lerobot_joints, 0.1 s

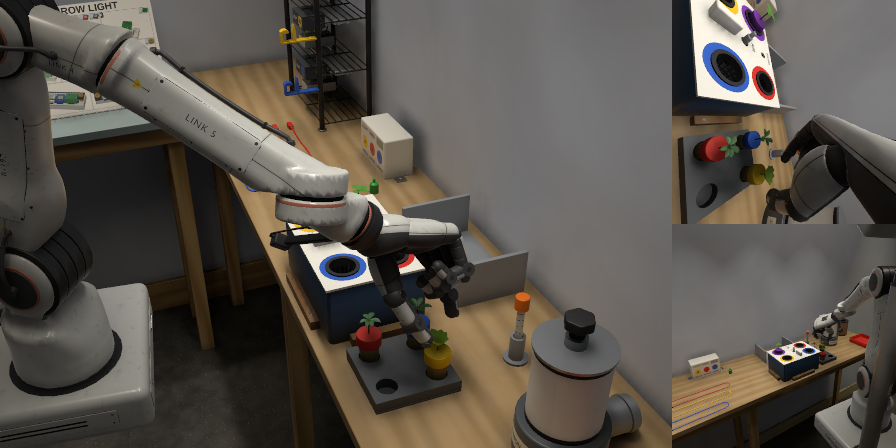R joints 27 2 121 -114 -33 66, 606 -182 123, 32 -37 -87, 76 65 0, 31, tips 21 30 177, 22 103 178, 9 62 105, -14 57 94, -31 56 85. Torso joints 470. Base. Camera 303 -970 800, 17 83 -52, 97 -22 -3
{"j1.pos": 26.7, "j2.pos": 2.4, "j3.pos": 120.6, "j4.pos": -114.2, "j5.pos": -33.4, "j6.pos": 66.1, "grip.pos": 23, "thumb_x.pos": 21.2, "thumb_y.pos": 29.8, "thumb_z.pos": 177.1, "index_x.pos": 21.7, "index_y.pos": 103.2, "index_z.pos": 178.2, "middle_x.pos": 9.2, "middle_y.pos": 61.8, "middle_z.pos": 105.1, "ring_x.pos": -14.3, "ring_y.pos": 56.9, "ring_z.pos": 93.5, "little_x.pos": -30.6, "little_y.pos": 55.7, "little_z.pos": 84.8, "t1.pos": 470.3, "forward.pos": 0.0, "left.pos": 0.0, "turn_left.pos": 0.0}

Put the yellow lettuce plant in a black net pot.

{"j1.pos": 26.6, "j2.pos": 3.2, "j3.pos": 121.1, "j4.pos": -112.5, "j5.pos": -32.7, "j6.pos": 63.8, "grip.pos": 23, "thumb_x.pos": 21.4, "thumb_y.pos": 29.6, "thumb_z.pos": 177.1, "index_x.pos": 21.6, "index_y.pos": 103.2, "index_z.pos": 178.2, "middle_x.pos": 9.2, "middle_y.pos": 61.8, "middle_z.pos": 105.3, "ring_x.pos": -14.3, "ring_y.pos": 56.8, "ring_z.pos": 93.4, "little_x.pos": -29.9, "little_y.pos": 55.2, "little_z.pos": 84.0, "t1.pos": 470.2, "forward.pos": 0.0, "left.pos": 0.0, "turn_left.pos": 0.0}
